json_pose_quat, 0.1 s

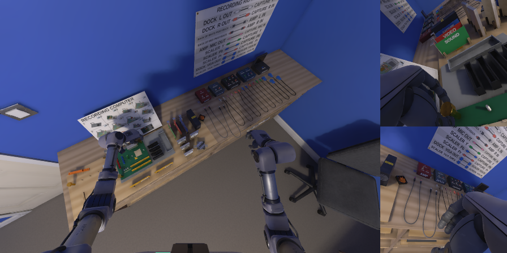R 432 -330 247, 0 0 -100, 100 2 0, 32, tips 15 23 124, 23 70 125, 5 70 126, -13 70 122, -33 70 109. L 494 362 74, 0 2 -100, -71 70 1, 9, tips 15 -31 124, 22 -64 125, 5 -45 62, -12 -43 56, -28 -40 51. Base. Head 0 66. Camera 220 0 926, 41 0 -91, 0 -100 0
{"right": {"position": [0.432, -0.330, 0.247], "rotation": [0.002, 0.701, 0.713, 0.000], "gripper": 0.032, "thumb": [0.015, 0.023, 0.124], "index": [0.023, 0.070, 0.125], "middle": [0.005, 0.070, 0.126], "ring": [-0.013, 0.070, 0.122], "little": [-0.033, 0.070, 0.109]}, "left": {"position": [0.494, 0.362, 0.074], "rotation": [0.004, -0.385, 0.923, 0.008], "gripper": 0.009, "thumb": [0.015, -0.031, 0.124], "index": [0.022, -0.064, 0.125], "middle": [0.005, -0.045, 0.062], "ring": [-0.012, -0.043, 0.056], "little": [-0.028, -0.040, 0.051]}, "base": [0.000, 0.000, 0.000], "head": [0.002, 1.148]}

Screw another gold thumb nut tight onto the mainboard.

{"right": {"position": [0.432, -0.331, 0.247], "middle": [0.005, 0.071, 0.125]}, "left": {"position": [0.495, 0.360, 0.075], "rotation": [-0.001, -0.167, 0.986, 0.003], "gripper": 0.000, "thumb": [0.018, -0.045, 0.120], "index": [0.021, -0.051, 0.120], "little": [-0.027, -0.040, 0.051]}}
